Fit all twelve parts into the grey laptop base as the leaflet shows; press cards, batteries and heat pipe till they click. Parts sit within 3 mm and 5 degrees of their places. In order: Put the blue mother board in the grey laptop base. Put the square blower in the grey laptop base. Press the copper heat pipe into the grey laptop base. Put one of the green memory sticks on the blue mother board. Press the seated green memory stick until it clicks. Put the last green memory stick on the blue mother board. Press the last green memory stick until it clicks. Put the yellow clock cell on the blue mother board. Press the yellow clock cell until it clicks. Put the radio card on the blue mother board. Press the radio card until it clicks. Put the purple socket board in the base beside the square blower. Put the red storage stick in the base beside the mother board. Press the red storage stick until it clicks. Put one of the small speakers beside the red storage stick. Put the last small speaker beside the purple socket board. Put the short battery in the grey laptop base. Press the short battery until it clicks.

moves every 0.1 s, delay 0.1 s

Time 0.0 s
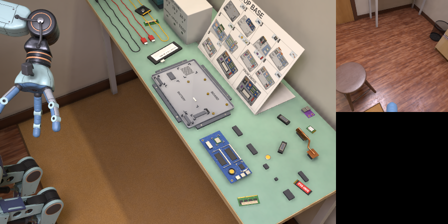C550 R415692400493544411409535524142t500418647i571541647m429541647e334654467

hold
B503500500
B509500502
B519501503
B529501505
B538501506
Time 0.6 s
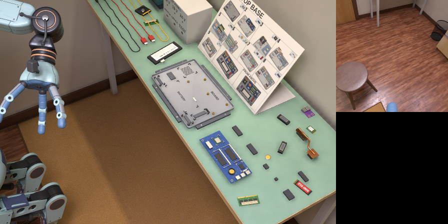C550 R419692404494545411409535524142t500418647i571541647m429541647e337654469

B546502508
B552502509
B558503510
B563503511
B566503512
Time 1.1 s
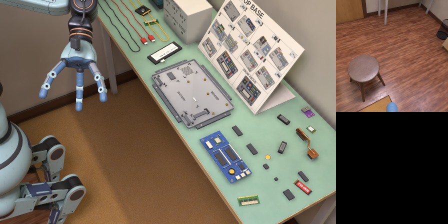C550 R443692424496544410408535521142t500418647i571541647m429541647e356654485

B569503512
B569503512
B568503511
B567503511
B563503511
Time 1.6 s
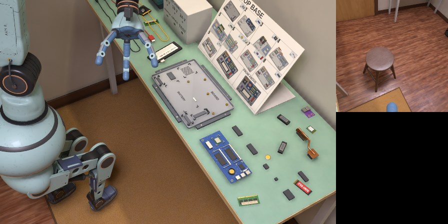C550 R473692453500544410408535517142t500418647i571541647m429541647e383654510

B558502510
B553502509
B547502508
B539502507
B530501506
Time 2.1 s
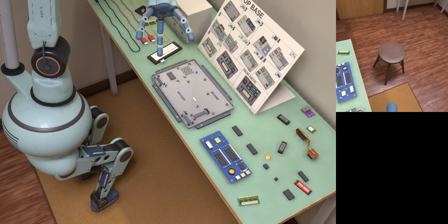C550 R496692477503544410407534514142t500418647i571541647m429541647e405654532

B520500504
B512500502
hold
hold
hold
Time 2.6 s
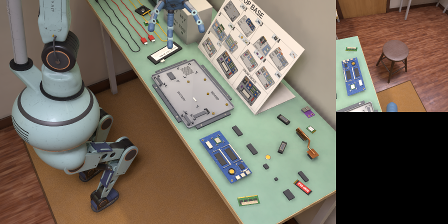C550 R502692484504544410407534513142t500418647i571541647m429541647e413654539

hold
hold
hold
hold
R506509497504510486500t500504500i496498500m504498500
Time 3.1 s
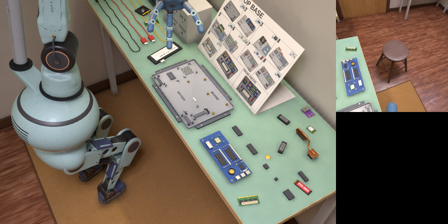C550 R502692483504544410407535513142t500418647i571541647m429541647e412654539

R511518495509521472500t500512500i490494500m510494500
R515523493510526466500i490494500m510494500
R514522493509526467500t500510499i491495499m509495499
R513521494508527468500t500507500i491495500m509495500
R513521494507528468500t500506500i490495500m510495500
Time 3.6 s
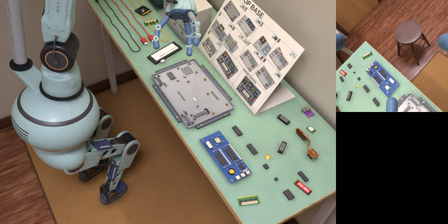C550 R508702480496556418448569550120t500431647i559534647m441534647e422655538

R513522493507529469500t500505500i490495500m510495500
R513522492507530469500t500506500i496498500m504498500
R513522492506531470500t500507500i497498500m503498500
R513521493505532471500t500501500i495497500m505497500
R513521492504533472500t500513500i477486497m523486497
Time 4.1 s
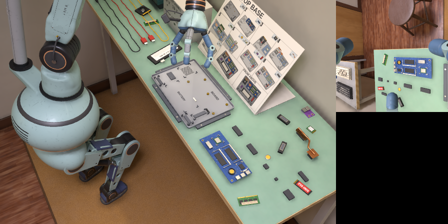C550 R514714477488570429525571566100t500441647i549529647m451529647e435659535

R513522491504533473500t500502500i499499500m501499500
R513522491504534474500t500508500i495497500m505497500
R513521492503535475500t500497500i511507501m489507501
R513522491503536475500i507504500m493504500
R512521490503536477500
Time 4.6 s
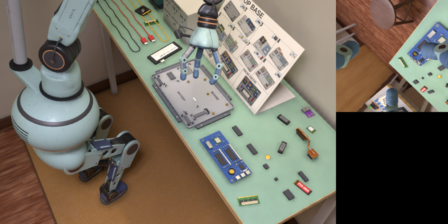C550 R521726472484580443587539530086t500447647i543525647m457525647e446663530

R512521490503537478500
R513521490502538478500
R512520490502537480500
R511520489502538481500
R512521489502539481500
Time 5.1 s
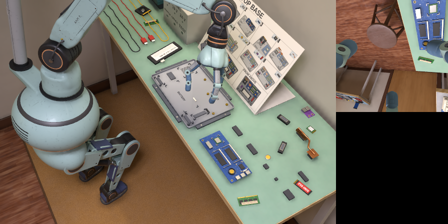C550 R528738467482589458593501464094t500445647i547528647m453528647e456669523

R512521488502540482500
R512519488502539484500
R511519488503540484500
R511520487503541485500
R511519487503540487500
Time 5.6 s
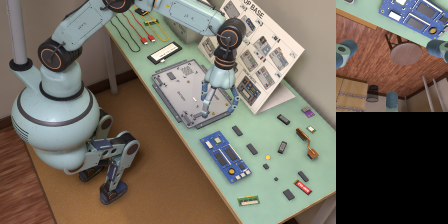C550 R534749461486595474539481410094t500445647i547528647m452528647e464676514

R511519486503541488500
R510518486503541488500
R510518485503542489500
R510518486504542490500
R510518484505542491500
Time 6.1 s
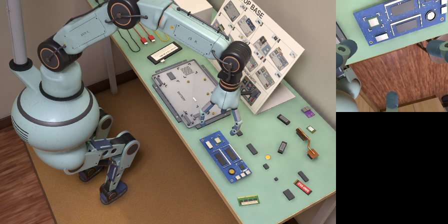C550 R540759454492599488461486409094t500445647i547528647m452528647e469684504

R509517484505541492500
R507515486505537494500
R506512489505530495500
R503507493503518497500
hold
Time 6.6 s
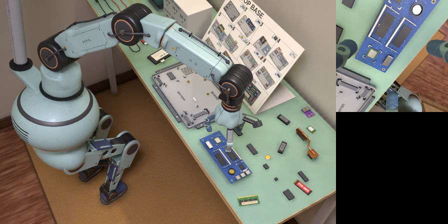C550 R544767447500600500412500452094t500444647i547528647m452528647e472692495

hold
hold
hold
R497507500499499500500t500488500i511506500m489506500
R495514500t500482500i517510500m483510500
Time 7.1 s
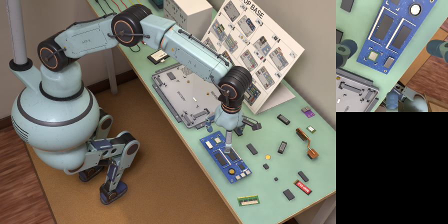C550 R544768447500600500411500454094t500444647i548528647m452528647e472692494

R494520500500499500500t500482500i516509500
R496524500
R497526500
R498525500
R499521500
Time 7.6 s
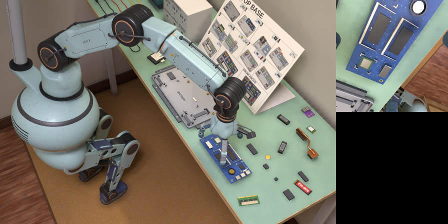C550 R541780447500600500412500453133t500424647i565537647m436537647e472692495

R500518500
R500514500t500501500
R500512500
R500510500
R500508500500499500500
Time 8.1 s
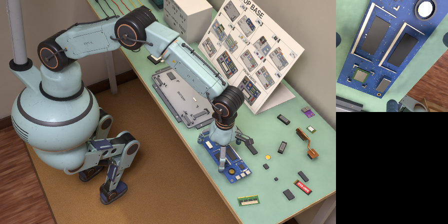C550 R541788447500600500412500453133t500425647i565537647m436537647e474695494

hold
hold
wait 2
R500501500
R499502500500501499500
R499504500
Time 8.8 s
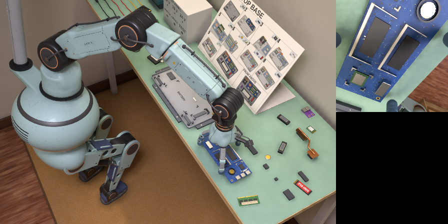C550 R541790447500600500412500452133t500425647i565537647m436537647e474696494

R499505500
R499506500
R500505500
R500505500
R500505500
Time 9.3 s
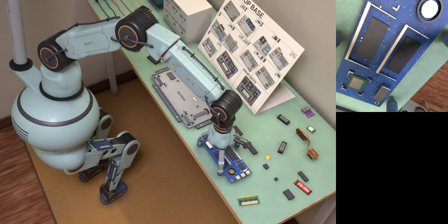C550 R541792447501600500412501453133t500425647i565537647m436537647e474696494

R500504500
R500500500
hold
hold
hold
Rm499500500
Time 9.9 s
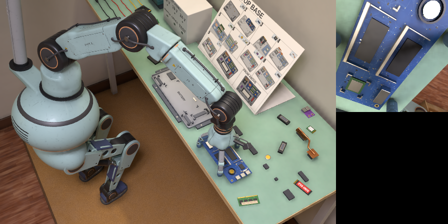C550 R541793447501600500412501453133t500426647i565537647m435537647e475696493

hold
Rt500501500m501499500
Rt500504500i497498500m504498500
hold
Rt500504500i497498500m504498500
Ri497498499m505497500
Ri497498499
Rt500497499i497498499m505497500
Ri495498500m505497500
Ri495497500m505497500
Ri495497500m505497500
Ri495497500m506497500
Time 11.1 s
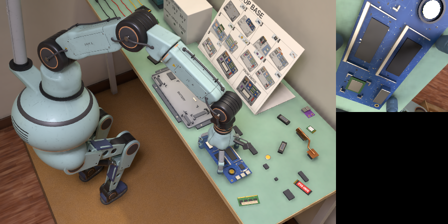C550 R541793447501600500412501453119t500428646i556532646m443533646e475696493

Ri495497500m506497500
Ri495497501m506497501
Ri495497501m506496501
Ri495497500
Rm505497500
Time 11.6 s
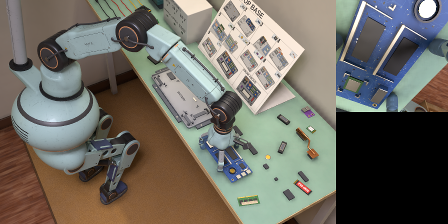C550 R540793447501600500412500453109t500427646i549528647m449530646e475696493

Ri496498500
Ri496497500m505497500
Ri495497500m505497500
hold
Ri501500500m505497500
Rm505497500
hold
Ri501500500m505497500
hold
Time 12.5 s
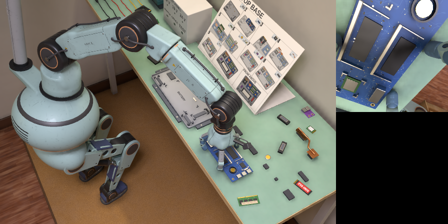C550 R540793447501600500412500453102t500427646i545526646m456526646e475696493

hold
Rm505497500
Rt500514501i496497500
Rt500519501i490494499m510494499
Rt500523501i484491498m515491498
hold
R499499499t500517501i491492499m509491499
R499498500t500511501i501496500m499495500
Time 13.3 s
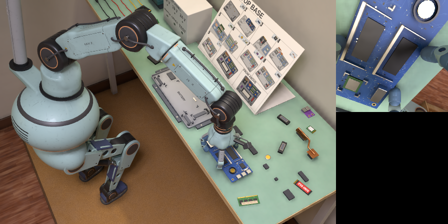C550 R541793447501600500412501453087t500433646i536525646m465526645e474696493

R500495500t500517500i497494500m503493500
R500489500t500517500i496492499m505492499
R500489500t500518500i495491499m506491499
Rt500518500i493490498m507489498
R500499500
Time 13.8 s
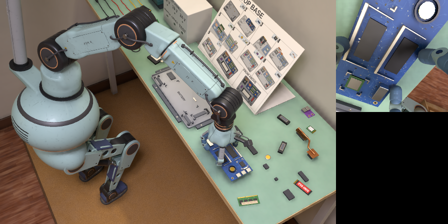C550 R541789447501600500412501453083t500436646i534526646m467526646e474695494

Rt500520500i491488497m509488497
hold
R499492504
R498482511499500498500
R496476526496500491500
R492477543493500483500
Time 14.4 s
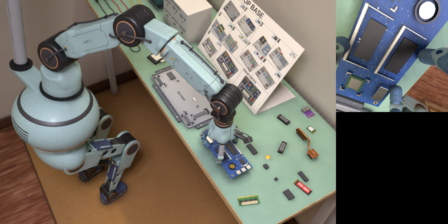C550 R540785449502600499412501453082t500437646i534526646m467526646e472691496

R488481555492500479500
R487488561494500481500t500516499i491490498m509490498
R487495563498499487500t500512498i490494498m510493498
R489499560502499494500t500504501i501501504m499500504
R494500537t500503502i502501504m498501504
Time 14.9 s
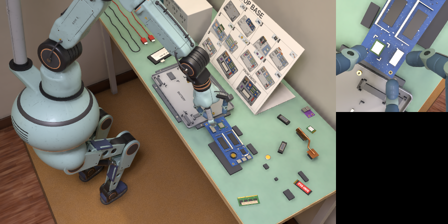C550 R536777477532594488416523451045t500459645i523513643m478513643e454668520

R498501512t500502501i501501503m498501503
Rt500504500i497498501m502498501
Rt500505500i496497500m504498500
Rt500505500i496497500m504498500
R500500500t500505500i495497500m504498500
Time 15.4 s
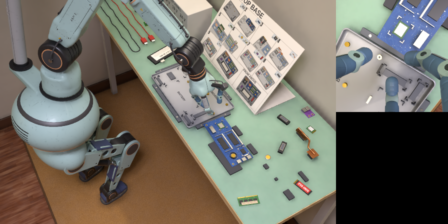C550 R535777487534594490416525451040t500465646i522513647m479512647e451666524

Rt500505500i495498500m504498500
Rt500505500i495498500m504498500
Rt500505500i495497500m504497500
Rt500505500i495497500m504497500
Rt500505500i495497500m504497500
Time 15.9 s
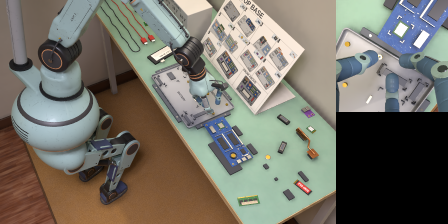C550 R535777487534594490416525451026t500473647i515509647m484509647e451666524

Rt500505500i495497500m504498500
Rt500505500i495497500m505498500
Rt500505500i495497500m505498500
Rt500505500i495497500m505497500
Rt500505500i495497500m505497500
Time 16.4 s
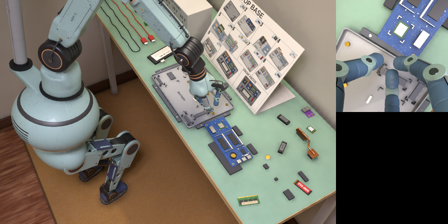C550 R535777487534594490416525451011t500480647i508505647m490506647e451666524

Rt500505500i496498499m505497500
Rt500505500
Rt500501500i506504499m495503499
Rt500488500i517510499m484510499
Rt500479500i529517501m475515499
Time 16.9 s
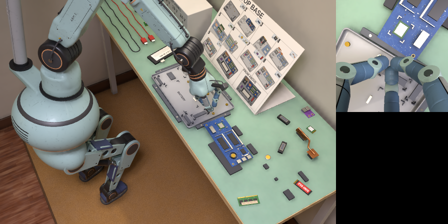C550 R535777487534594490416525451003t500487647i507503647m493504648e451666524

Rt500467500i528516500m468519500
Rt500462500i530518501m465520500
Rt500461500i536521498m468519500
Rt500464499i535521499m467519499
hold
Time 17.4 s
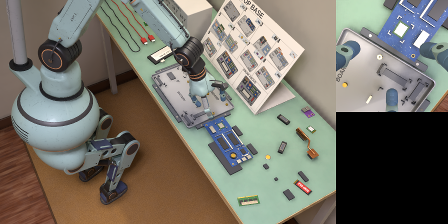C550 R535777487534594490416525451095t500442648i546526649m452528648e451666524

Rt500490499
Rt500497500
Rt500498500
hold
R501499499t500503500i496497500m504498500
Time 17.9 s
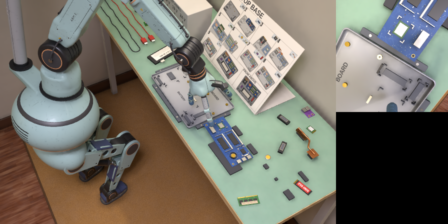C550 R535777487534594490416525451142t500419647i571541647m429541647e451666524

R505495490500500504500t500506500i495497500
R509491479501501509500m504498500
R517494464502502515500t500503500
R522500452503502520500t500509502i488493503m513493503
R523510449502503520500t500501500i499499500m501499500
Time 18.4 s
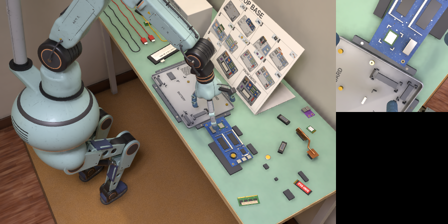C550 R538774478522597492413515453137t500424647i566538647m434539647e457671518

R520517456501502517500t500510502i485491503m515491503
R514520469501501513500t500497499i505503498m495502498
R509520482501501507500t500497499
R505517490500501503500
R502514496
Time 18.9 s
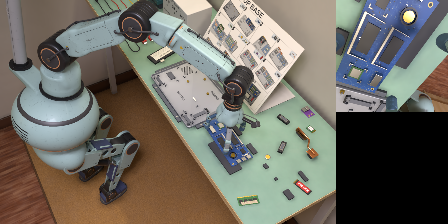C550 R546782459494600496411492456121t500429648i559534649m442534649e477695501

R501508499
hold
hold
hold
hold
R500502500
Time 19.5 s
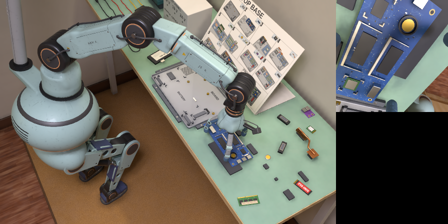C550 R547787457492600496411491456134t500425647i565538647m435537647e478698499

R500504500
R500506500500500501500
R500506500
R500506500
R500506501
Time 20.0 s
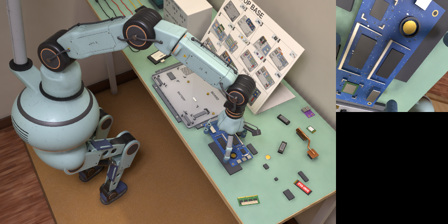C550 R547789457491600496411490456134t500425647i565538647m435537647e479699499

R499505500
R498504499
R497502498
R496500498
R495500497
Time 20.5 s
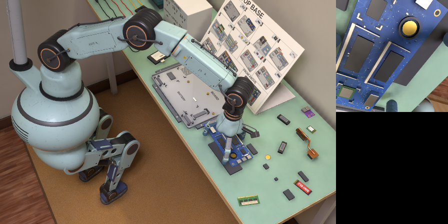C550 R546791457492600496411490456134t500425647i565538647m435537647e479700499

R495500497
R495500497
R495500497
R495500498
R495500498
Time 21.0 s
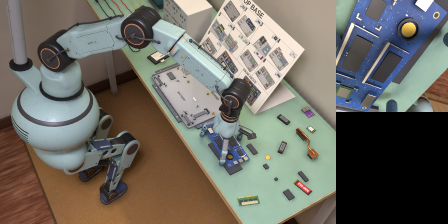C550 R543791455492600496411490456134t500425647i565538647m435537647e478698499

R496500501
R497501504500500499500
R498501505
R498501505501500499500
R498501505
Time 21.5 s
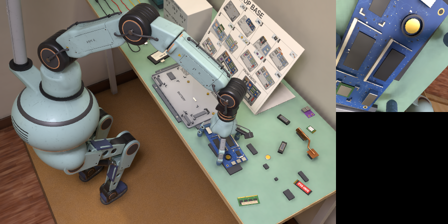C550 R541792456493600496411491456134t500425647i565538647m435537647e476695500

R498501505501500499500
R498500505
R498500505501500499500
R498501506
R498501505500500499500
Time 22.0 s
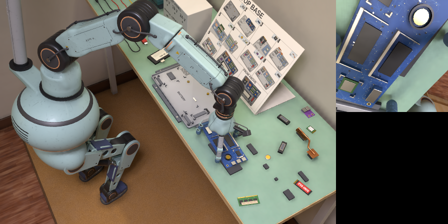C550 R540792459494600497410494456134t500425647i565538647m435537647e475693501

R497501503500500499500
R496500500501500499500
R495500498
R495501497
R495501497500500499500
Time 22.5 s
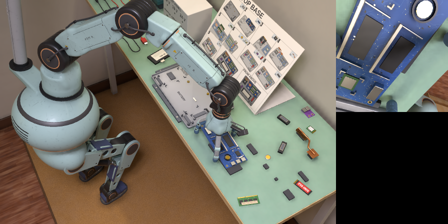C550 R538792460496600498410496456134t500425647i565538647m435537647e474691502

R495500496
R495500496501500499500
R496501496
R496501497
R495500497
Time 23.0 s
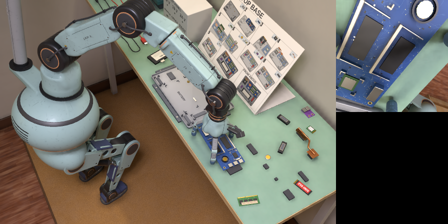C550 R536793458498600499410497456134t500425647i565538647m435537647e472689501

R496500498500500499500
R499500499t500501500
R502499500501500499500
R503498501501500499500
R502499501
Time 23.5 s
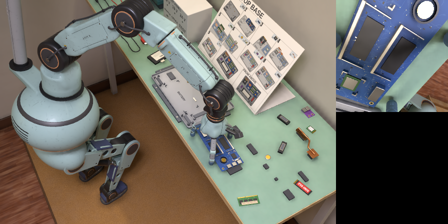C550 R535792457499600500410499456133t500425647i565538647m435537647e472688501

hold
hold
R501500501
R501500502500501499500
R501500503500502499500
R501501503
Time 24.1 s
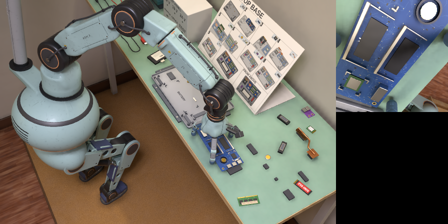C550 R536792458500600500410500457133t500426647i565538647m435537647e472688501

R501503502501501500500
R501504501
R500504500
R500503500
R500500500
